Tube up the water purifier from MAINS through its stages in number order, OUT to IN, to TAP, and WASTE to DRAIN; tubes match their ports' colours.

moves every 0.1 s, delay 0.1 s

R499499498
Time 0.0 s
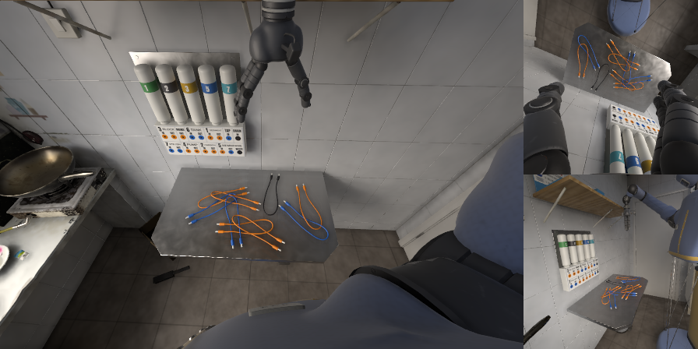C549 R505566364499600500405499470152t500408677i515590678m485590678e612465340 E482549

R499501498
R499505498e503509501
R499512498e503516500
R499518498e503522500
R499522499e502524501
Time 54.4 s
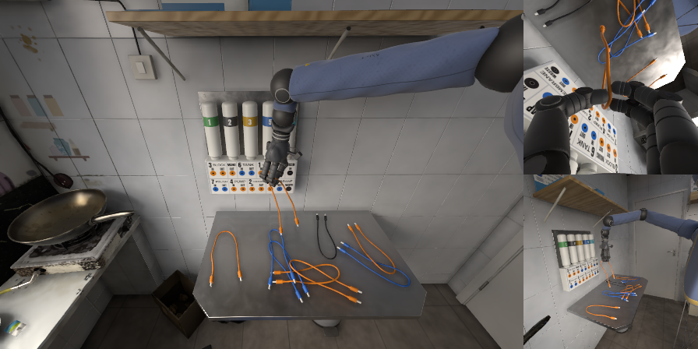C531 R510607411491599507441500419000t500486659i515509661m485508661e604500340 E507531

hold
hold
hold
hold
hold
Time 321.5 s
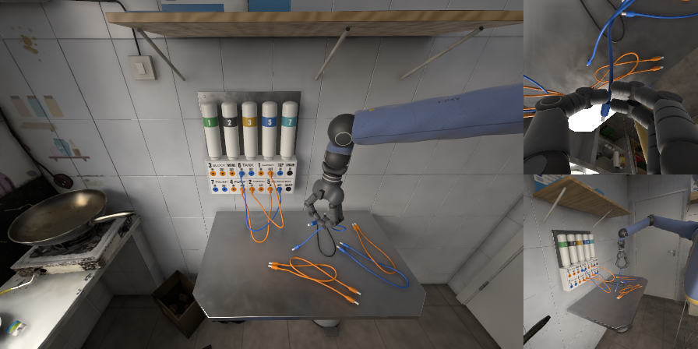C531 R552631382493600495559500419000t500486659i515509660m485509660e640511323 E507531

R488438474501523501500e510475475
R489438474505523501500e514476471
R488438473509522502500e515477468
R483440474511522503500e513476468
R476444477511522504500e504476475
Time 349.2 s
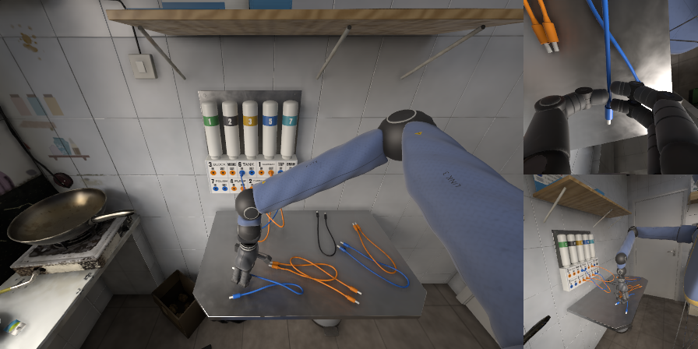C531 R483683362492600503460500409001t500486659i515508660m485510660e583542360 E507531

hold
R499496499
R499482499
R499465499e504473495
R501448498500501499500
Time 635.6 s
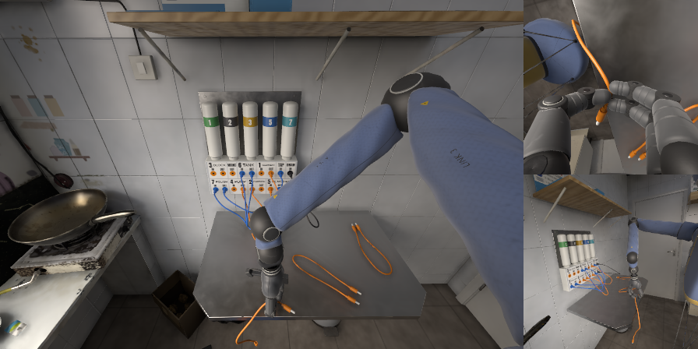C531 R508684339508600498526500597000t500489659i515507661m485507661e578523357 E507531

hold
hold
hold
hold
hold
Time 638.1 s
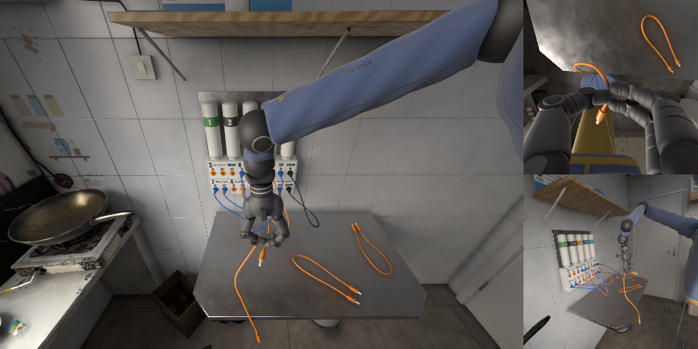C531 R501622351506599488600493496000t500489659i515507661m485507661e592489338 E507531

R495475501499539498500e516503496
R495475500499539499500e518504496
R494474499498539499500e520505496
R494474499498538499500e520506496
R494474498498539499500e520506495
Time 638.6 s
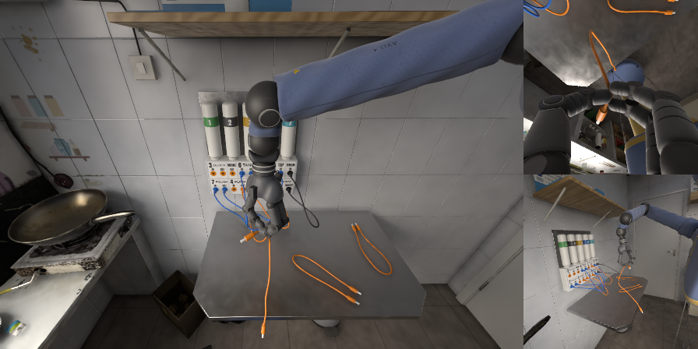C531 R498608351498599484572490431000t500489659i515507661m485507661e601489336 E507531

R494474498498539500500e522506494
R494475497498539500500e522506494
R494475497498539501500e521506493
R493474496498539501500
R492475495499539501500
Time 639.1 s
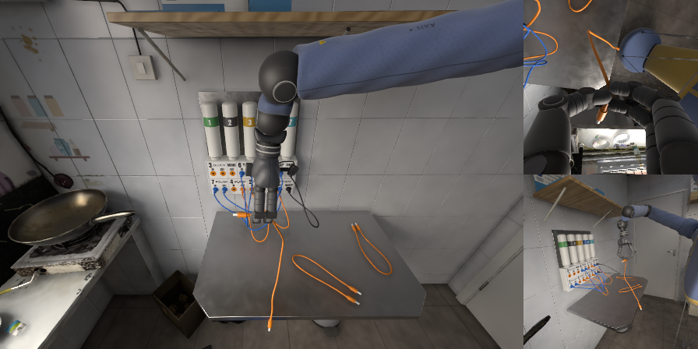C531 R496595351487598485508486401000t500489659i515507661m485507661e611492332 E507531

R491476494499539501500
R490476494499539502500e512501493
R488476493499539502500e508497493
R486478490499538502500e503495495
R484480489499538502500e497493497
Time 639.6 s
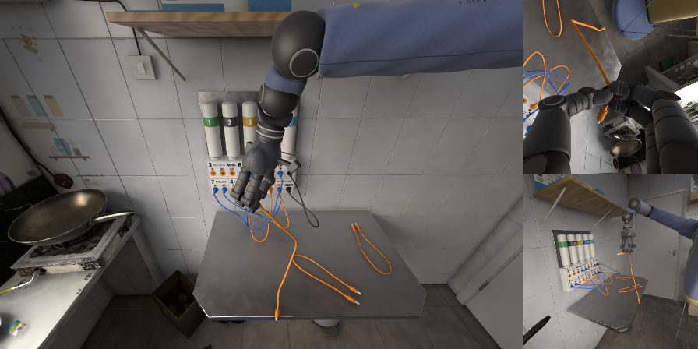C531 R491582349477597497441484421000t500489659i515507661m485507661e618491329 E507531

R478484485500537502500e488490500
R474488481500532502500e480488503
R474490482500522502500e479490504
R478492486500512501500e482491503
R488496491
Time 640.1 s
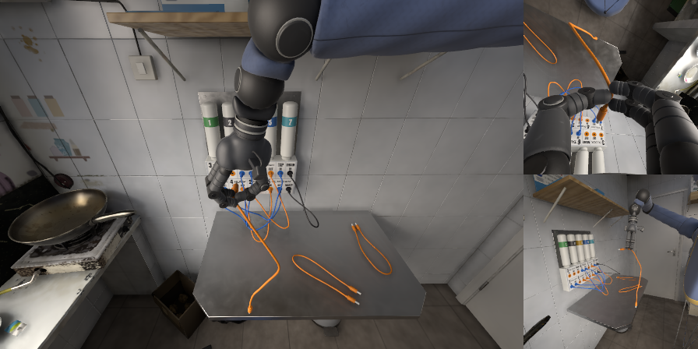C531 R480574341476596511407481468000t500489659i515507661m485507661e609485329 E507531

R496498496
R500499499
hold
hold
hold
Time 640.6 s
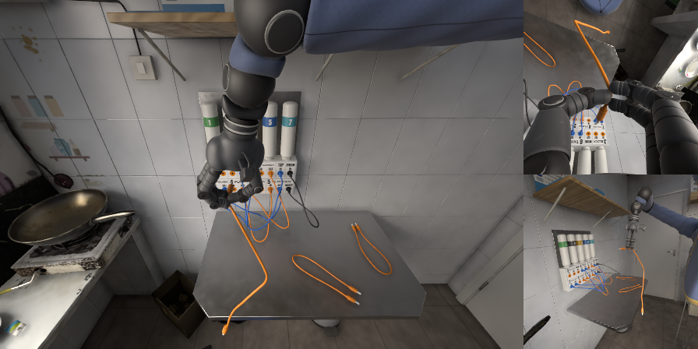C531 R477573339476596511406480471000t500489659i515507661m485507661e606483329 E507531

hold
hold
hold
R498499499
hold
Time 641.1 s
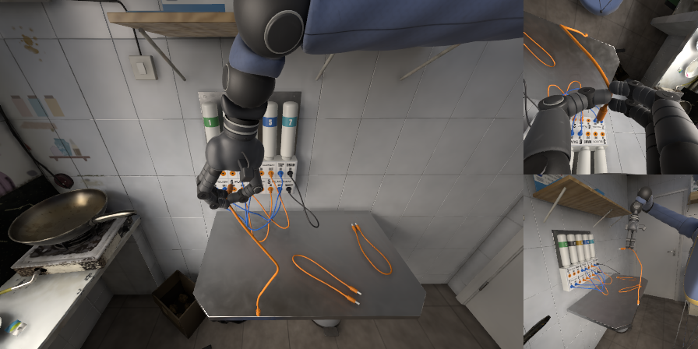C531 R477573339476596511406480471000t500489659i515507661m485507661e606483329 E507531

hold
hold
hold
hold
hold
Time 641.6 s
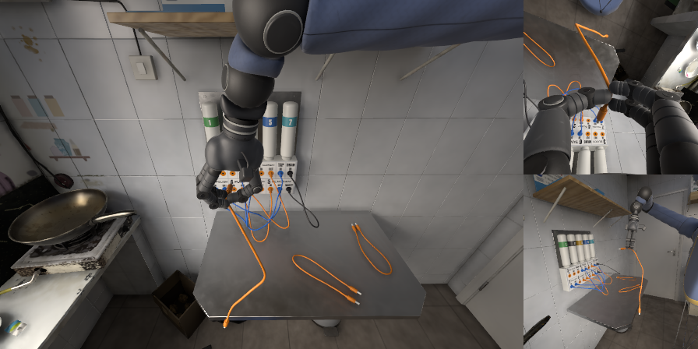C531 R477573339476596511406480471000t500489659i515507661m485507661e606483329 E507531

hold
hold
hold
hold
hold
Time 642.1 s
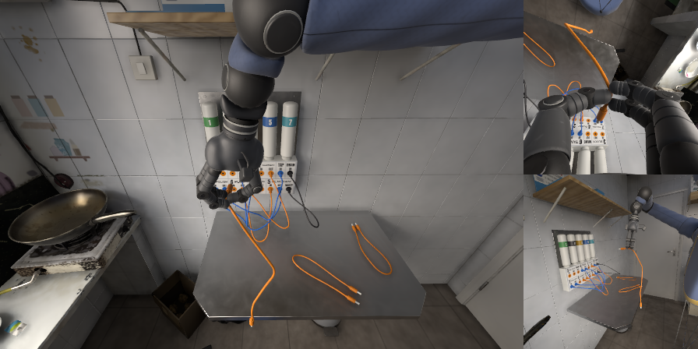C531 R477573339476596511406480471000t500489659i515507661m485507661e606483329 E507531

hold
hold
hold
hold
hold
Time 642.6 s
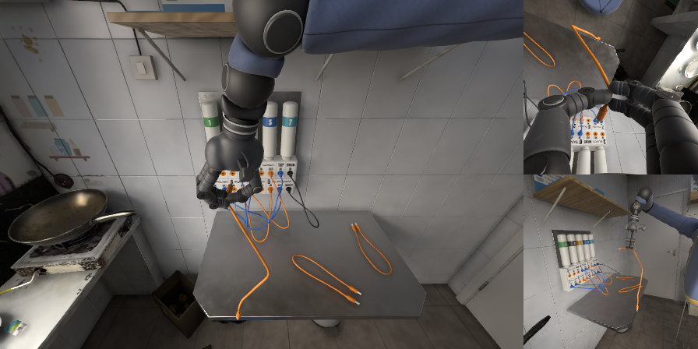C531 R477573339476596511406480471000t500489659i515507661m485507661e606483329 E507531

hold
hold
hold
hold
hold
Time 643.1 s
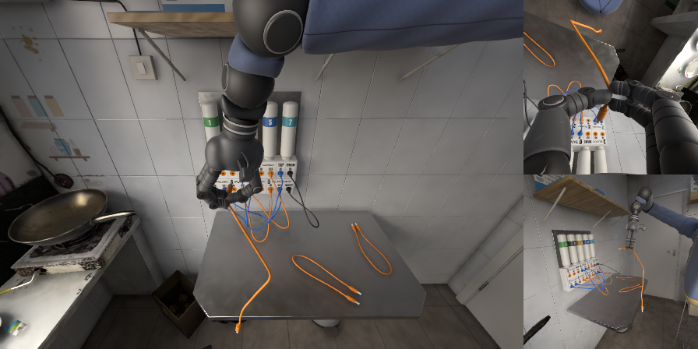C531 R477573339476596511406480471000t500489659i515507661m485507661e606483329 E507531

hold
hold
hold
hold
hold
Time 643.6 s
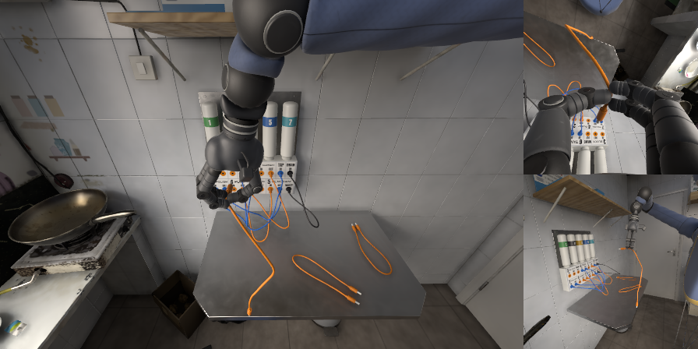C531 R477573339476596511406480471000t500489659i515507661m485507661e606483329 E507531

hold
hold
hold
hold
hold
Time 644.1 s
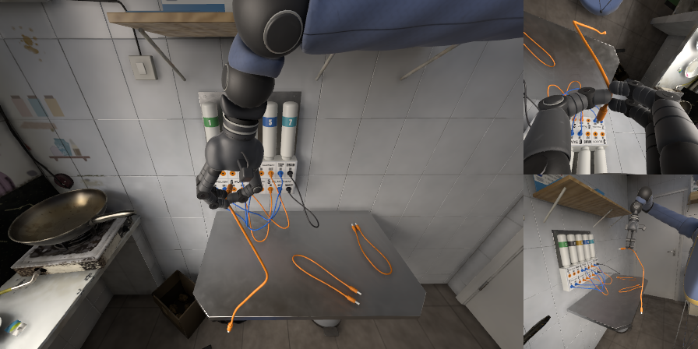C531 R477573339476596511406480471000t500489659i515507661m485507661e606483329 E507531

hold
hold
hold
hold
hold
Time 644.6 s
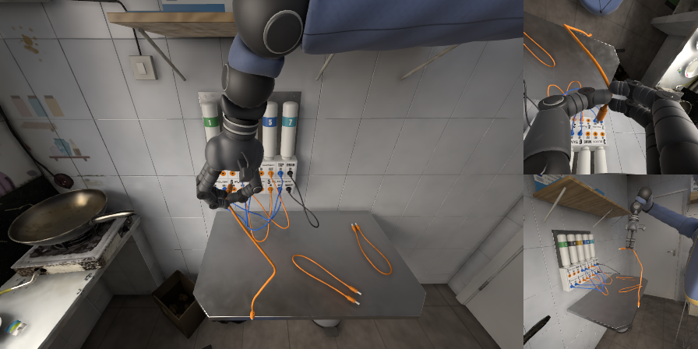C531 R477573339476596511406480471000t500489659i515507661m485507661e606483329 E507531

hold
hold
hold
hold
hold
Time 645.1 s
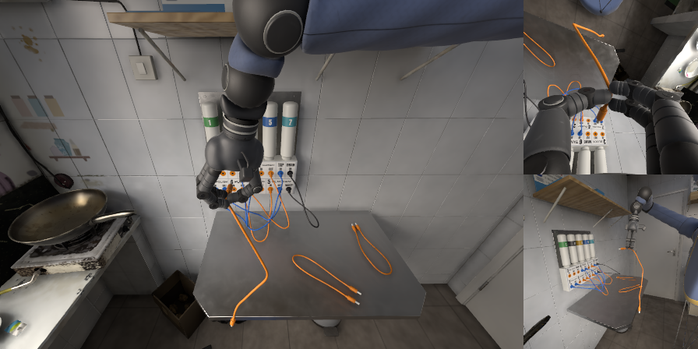C531 R477573339476596511406480471000t500489659i515507661m485507661e606483329 E507531

hold
hold
hold
hold
hold
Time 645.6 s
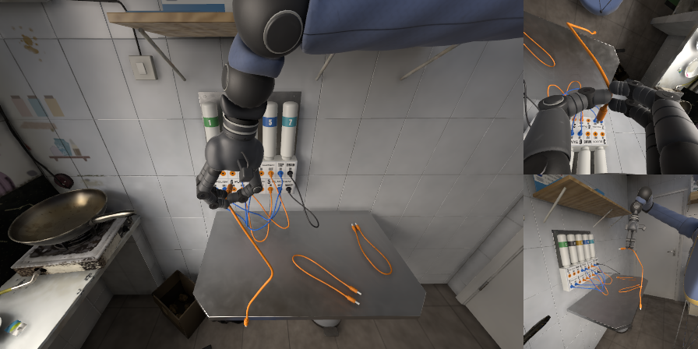C531 R477573339476596511406480471000t500489659i515507661m485507661e606483329 E507531

hold
hold
hold
hold
hold
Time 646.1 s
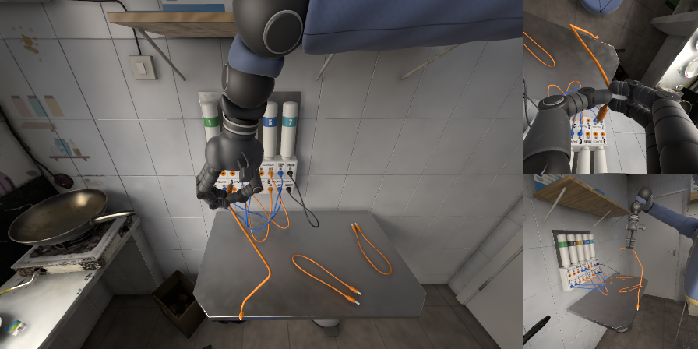C531 R477573339476596511406480471000t500489659i515507661m485507661e606483329 E507531

hold
hold
hold
hold
hold
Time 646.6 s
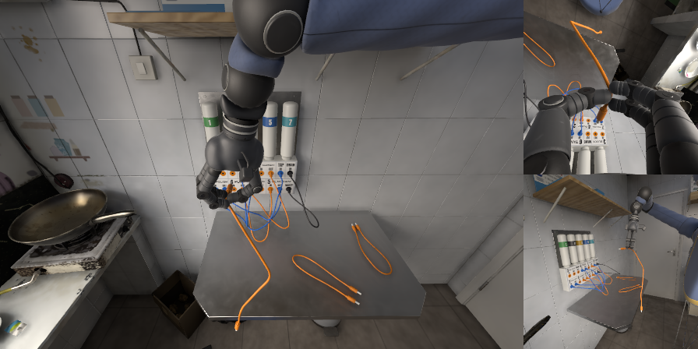C531 R477573339476596511406480471000t500489659i515507661m485507661e606483329 E507531

hold
hold
hold
hold
hold
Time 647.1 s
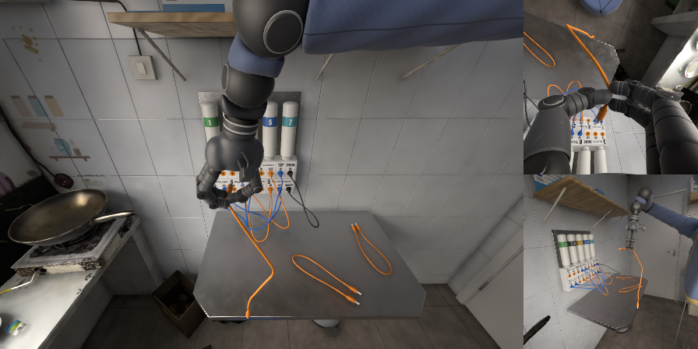C531 R477573339476596511406480471000t500489659i515507661m485507661e606483329 E507531

hold
hold
hold
hold
hold
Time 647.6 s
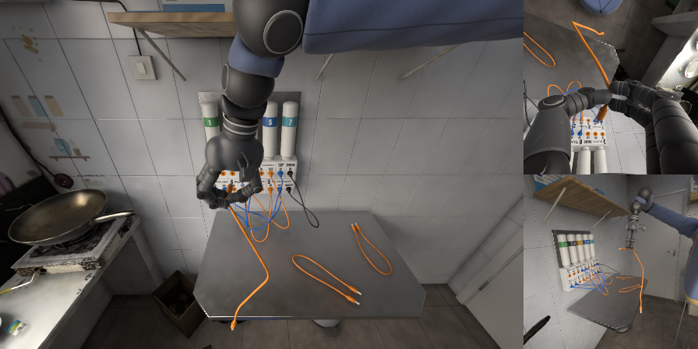C531 R477573339476596511406480471000t500489659i515507661m485507661e606483329 E507531

hold
hold
hold
hold
hold
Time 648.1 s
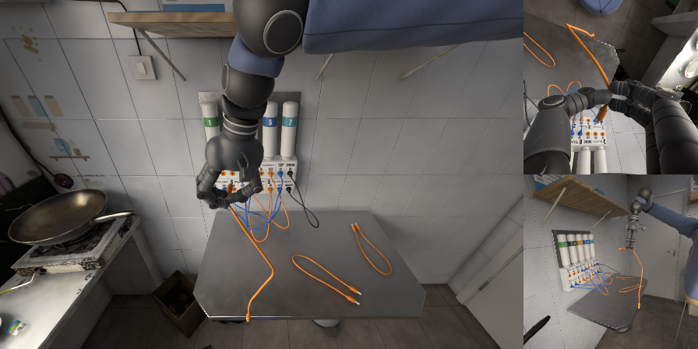C531 R477573339476596511406480471000t500489659i515507661m485507661e606483329 E507531

hold
hold
hold
hold
hold
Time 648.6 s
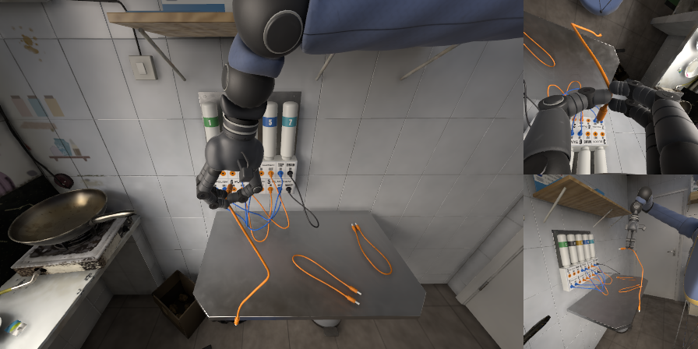C531 R477573339476596511406480471000t500489659i515507661m485507661e606483329 E507531

hold
R513501505516500500500
R528503512529500500500
R542503518523500500500e538499478
R549505525e553519483
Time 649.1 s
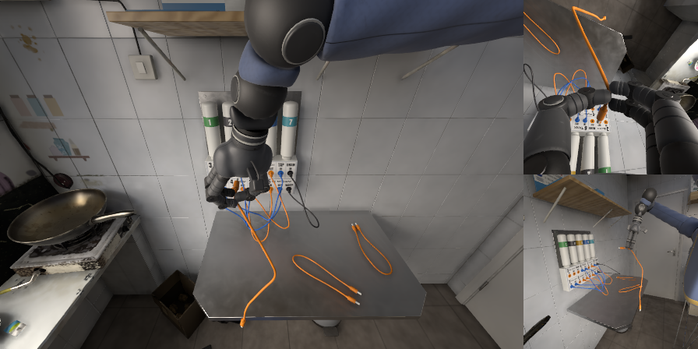C531 R483574343476592531406486468000t500489659i515507661m485507661e610480325 E507531

R552513532500500500500e559533486
R547521534496501500500
R532534532493501499500
R515545530490501499500
R501550534489500499500e502540523
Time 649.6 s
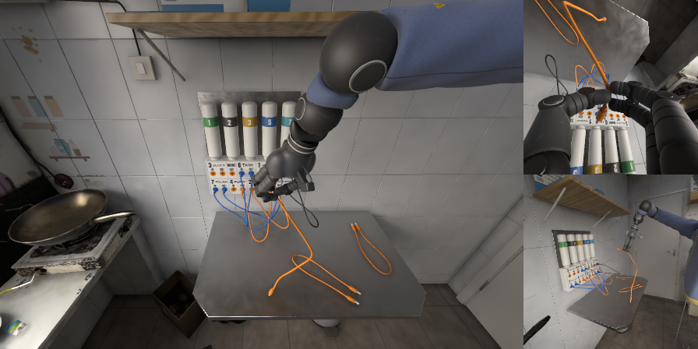C531 R507584359476591532406486468000t500489659i515507661m485507661e633496320 E507531

R494546539490500500500e494535524
R491538546492501500500e486531526
R490530552494501500500e481525525
R490520557e478518522
R490513560499500500500e476514520
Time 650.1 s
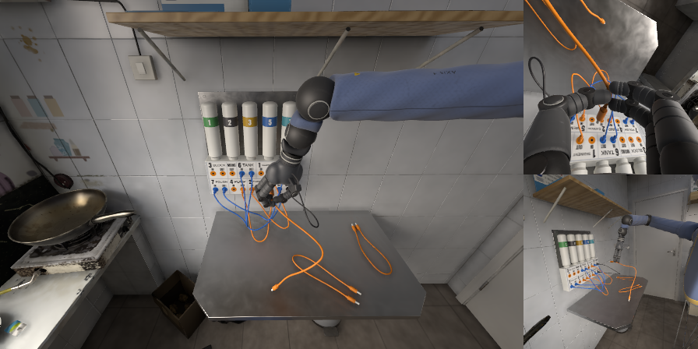C531 R506608382476596515406481472000t500489659i515507660m485507661e628513334 E507531

R490512560500501500500e474513520
R491517557e474515520
R493532545e481523518
R494547531e486532517
R493550525e486533516
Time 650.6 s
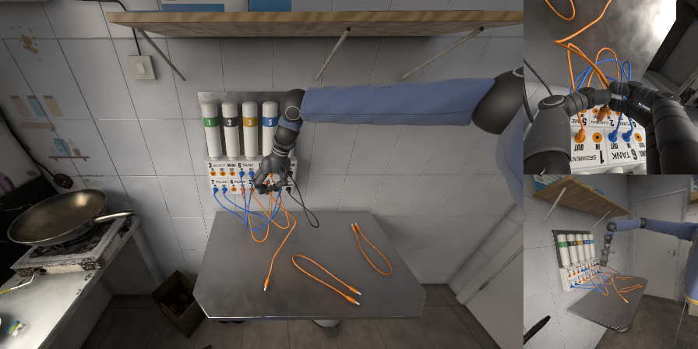C531 R503620411476596512406480473000t500489659i515507660m485507661e615521344 E507531

R492543525e484529515
R491529523e484521512
R490517520
R492508515
R494505509
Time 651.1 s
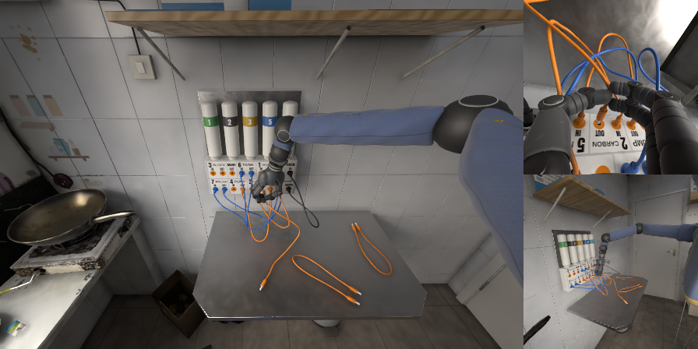C531 R500641424476596513406481473000t500489659i515507660m485507661e607533351 E507531

R497502505
hold
hold
hold
hold
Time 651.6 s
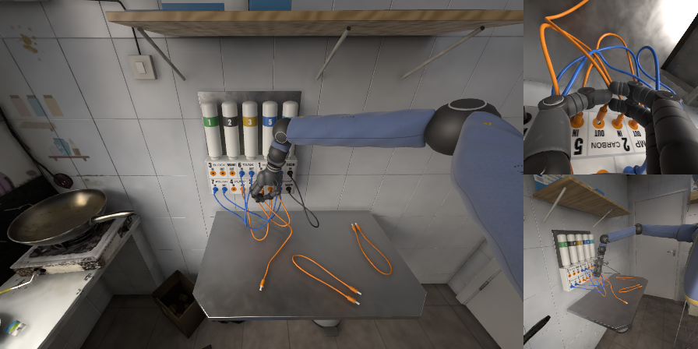C531 R499643427476596514406481473000t500489659i515507660m485507661e605535352 E507531

hold
R497500502
R496502505
R495503506
R495502505
R496501503
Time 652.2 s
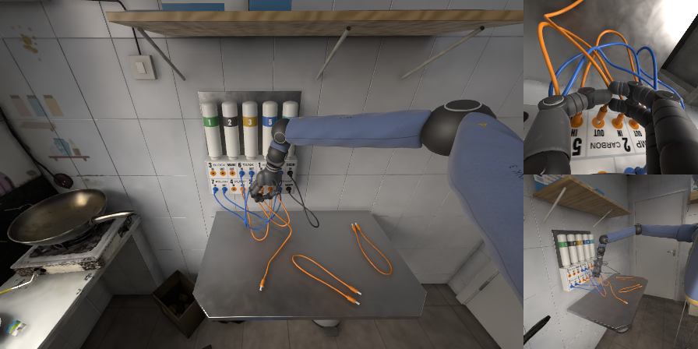C531 R498644429477596514406481473000t500489659i515507660m485507661e603536353 E507531

hold
hold
hold
hold
hold
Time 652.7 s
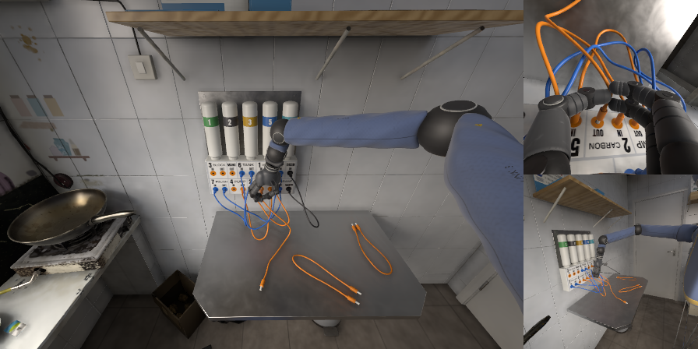C531 R498644430477596515406481473000t500489659i515507660m485507661e602536353 E507531

hold
hold
R499499500
R499500500
R499501502
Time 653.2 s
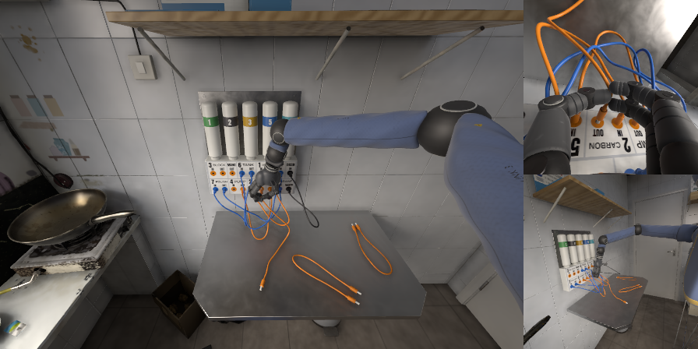C531 R498644430477596515406481473000t500489659i515507660m485507661e602536353 E507531

R498502503
R498502503
R498502503
R498502503
R498502503
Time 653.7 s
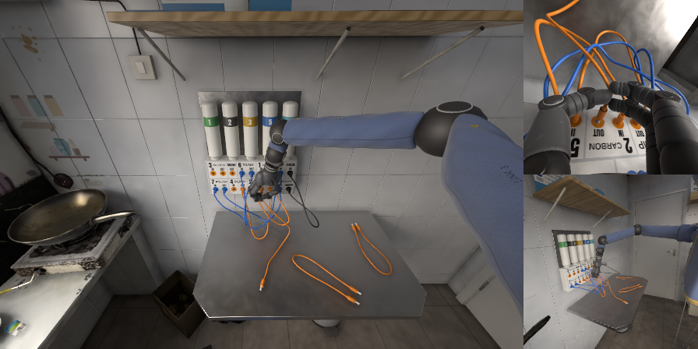C531 R497645432477596515406482473000t500489659i515507660m485507661e601537354 E507531

R499501503
R499501504
hold
R499500503
hold
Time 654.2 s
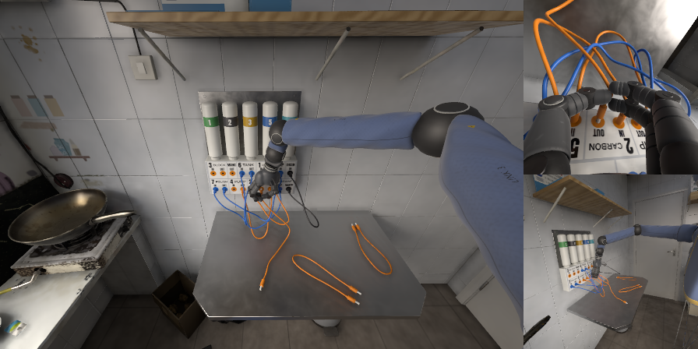C531 R497645433477596515406482473000t500490659i515507660m485507661e600537355 E507531

R499500502
hold
hold
R499501502
R498501504
R498499504
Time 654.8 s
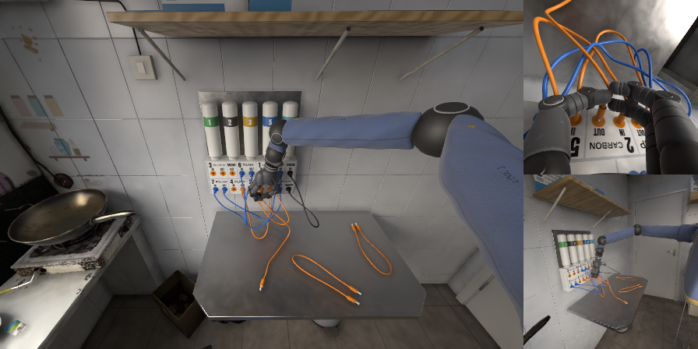C531 R497645434477596515406482473000t500490659i515507660m485506661e600537355 E507531

R498497505
R499499506
R499501506
R499501506
R500500507
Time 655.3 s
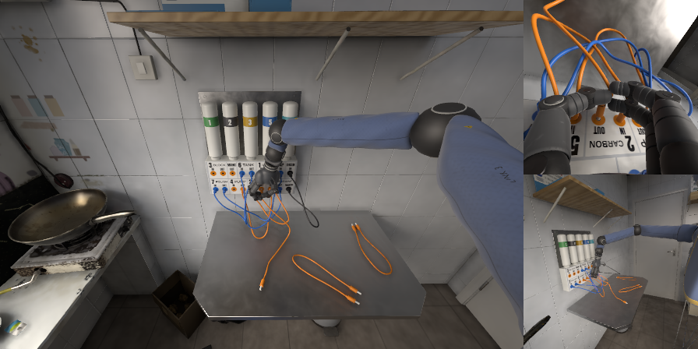C531 R497645435477596515406482473000t500490659i515507660m485506660e599537355 E507531

hold
hold
hold
R500499504
R500499502
R500500500
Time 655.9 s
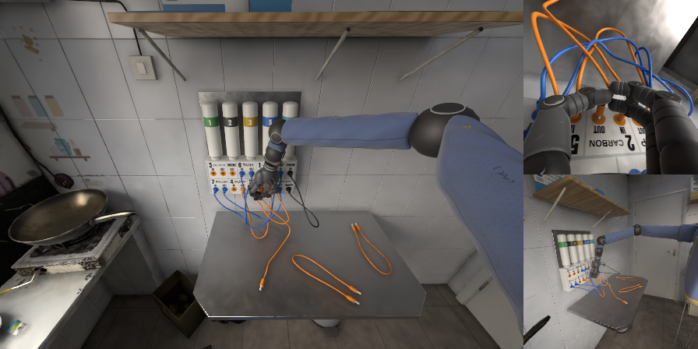C531 R497645436477596515406482472000t500490659i515507660m485506660e599538356 E507531

R500500498
R500499496
R500499494e502498499
R500499492e502498499
R500498492e504502499
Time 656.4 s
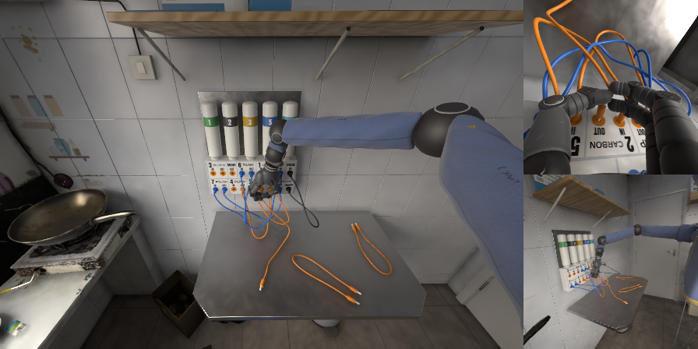C531 R497645433477596515406482473000t500490659i515507660m485506660e600537354 E507531

R500497493
R500497495
hold
hold
hold
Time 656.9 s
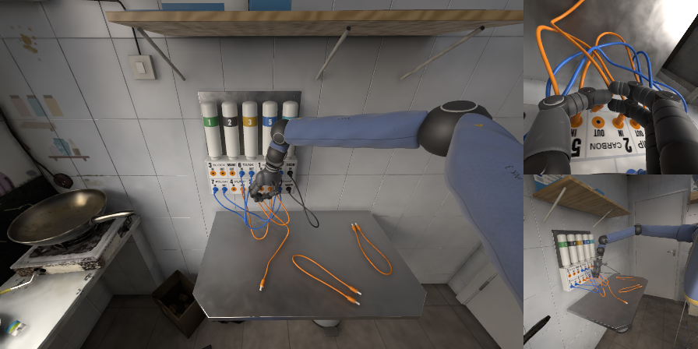C531 R498644430476596515406481473000t500490659i515507660m485506660e602536353 E507531

hold
hold
R499487488
R500474477
R501464472
R503461472e512478490
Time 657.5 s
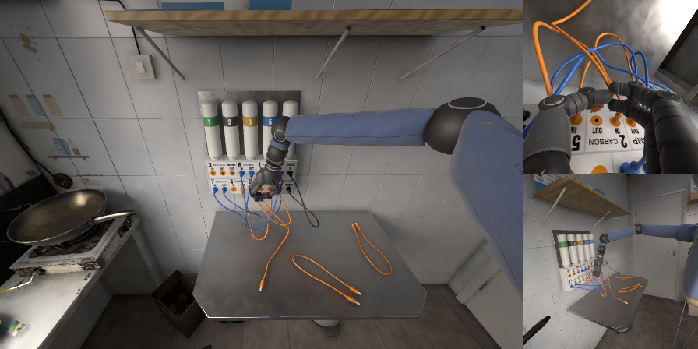C531 R498640426476596515406481473000t500490659i515507660m485506660e605533351 E507531

R503460473e512477489
R502461472e513478488
R501468466
R499478460
R496489456498496499500
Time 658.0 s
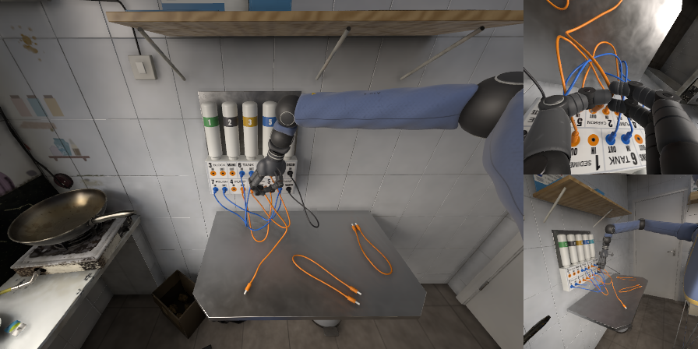C531 R499620411476596515406481473000t500490659i515507661m485506660e613521345 E507531

R493500454498492498500e505496496
R491507455498487497500e499497499
R489512456497482496500e494499503
R487518460497479495500e488502507
R485524465498478495500e482505510
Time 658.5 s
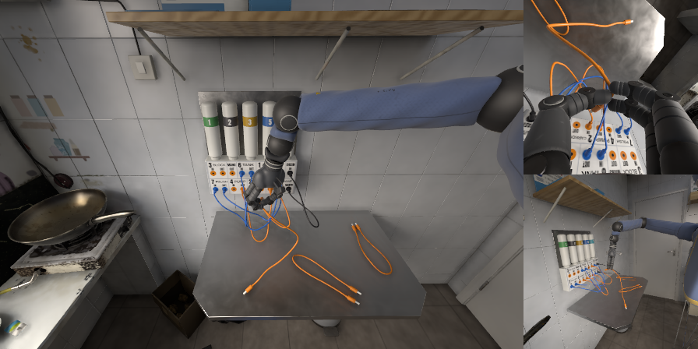C531 R496621388478597509411484457000t500490659i515507660m485506660e615519343 E507531

R483531473498478495500
R481535481499478495500
R479538488499478495500
R479540491500478495500e462513517
R479540493501479495500
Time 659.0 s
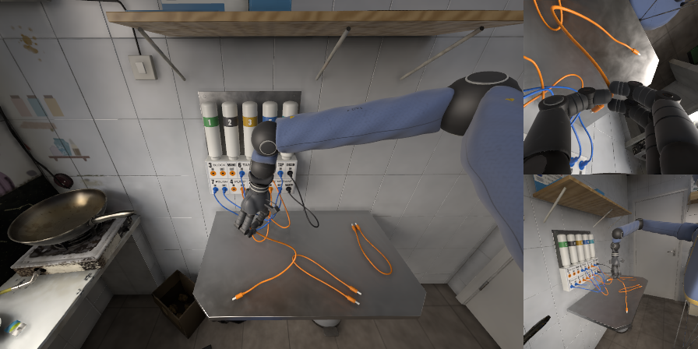C531 R487638375485599499435489425000t500490659i515507660m485506660e601523351 E507531

R479539494501479495500
R479540495502479495500
R479541496502478496500
R480540497503479496500e460515510
R480540499503481496500e459516509
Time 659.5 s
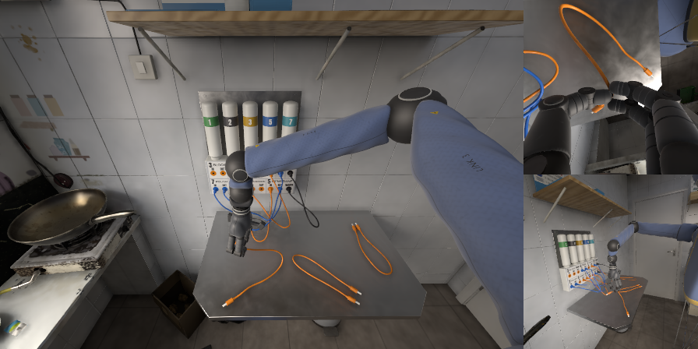C531 R477660372495600497469495405000t500490659i515507660m485506660e580531359 E507531

R480540500502486497500e462521508
R480541501502491499500
R482541502501495500500
R485540502
R490533501501500500500
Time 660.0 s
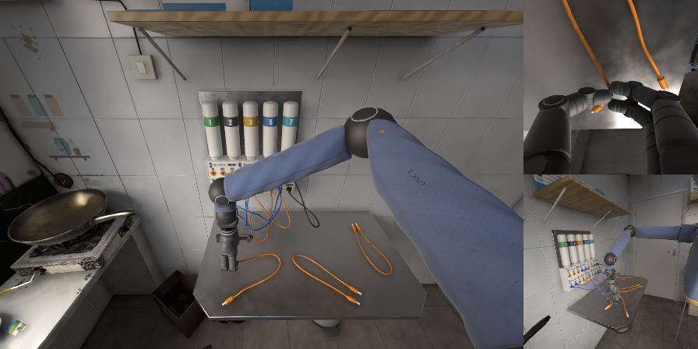C531 R468683373500600499492499400000t500490659i515507660m485506660e561543363 E507531

R496524500
R499513499
hold
hold
hold
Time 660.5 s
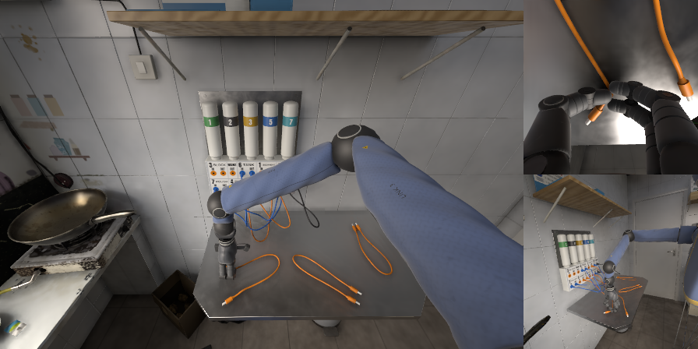C531 R465695373500600499492499400000t500490659i515507660m485506660e557552363 E507531

hold
hold
R500499500
hold
hold
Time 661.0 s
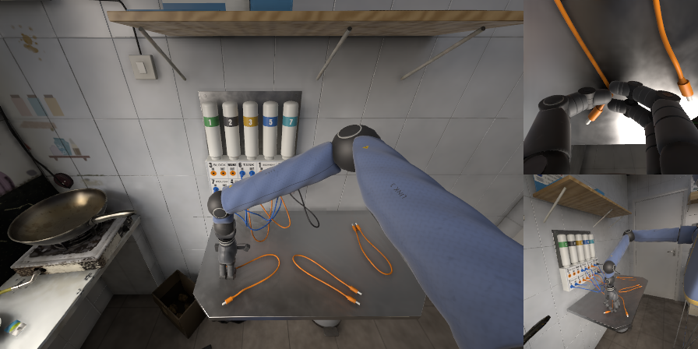C531 R465694374500600499492499400000t500490659i515507660m485506660e558552364 E507531

hold
hold
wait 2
Rt500499499i500501499m500502500
Rt500491499i500510499m500511500
Rt500486501i500516500m500517501
